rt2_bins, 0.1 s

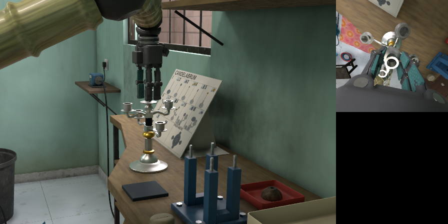R 753 55 1060, 1 0 -100, 12 -99 0, 38. Camera 282 -1122 1259, 41 89 -20, 91 -41 1

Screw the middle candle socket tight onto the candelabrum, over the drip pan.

0 128 128 128 128 128 141 208
